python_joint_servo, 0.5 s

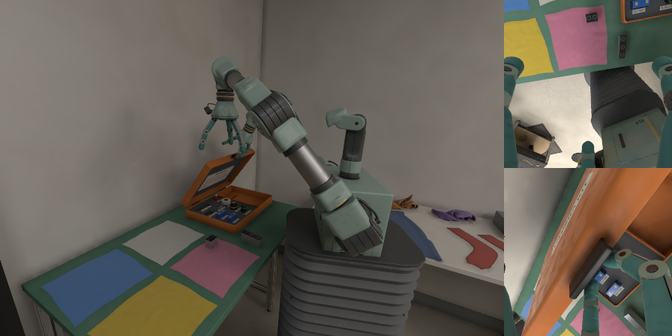R joints 127 63 -93 100 -135 125 11, 504 -418 335, 43 -15 -89, -84 30 -45, 85, tips 0 -100 138, 21 13 147, -20 16 148. L joints 142 0 -108 50 -95 143 -95, 453 0 465, 0 0 -100, 0 -100 0, 142, tips 0 82 147, 71 -41 147, -71 -41 147. Torso joints 331. Base. Camera 240 778 622, 14 -95 -28, -99 -16 4
right.servo_j([2.211, 1.091, -1.630, 1.754, -2.358, 2.189, 0.185])
right.gripper.move(0.085)
right.move_thumb(0.000, -0.100, 0.138)
right.move_index(0.021, 0.013, 0.147)
right.move_middle(-0.020, 0.016, 0.148)
left.servo_j([2.470, -0.001, -1.891, 0.879, -1.660, 2.490, -1.653])
left.gripper.move(0.142)
left.move_thumb(0.000, 0.082, 0.147)
left.move_index(0.071, -0.041, 0.147)
left.move_middle(-0.071, -0.041, 0.147)
torso.move(0.331)
base.move(0.000, 0.000, 0.000)

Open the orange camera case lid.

right.servo_j([2.238, 1.126, -1.631, 1.816, -2.358, 2.225, 0.191])
right.gripper.move(0.083)
right.move_index(0.021, 0.010, 0.146)
right.move_middle(-0.022, 0.013, 0.147)
left.servo_j([2.471, -0.001, -1.890, 0.881, -1.660, 2.490, -1.651])
base.move(0.015, -0.001, 0.000)
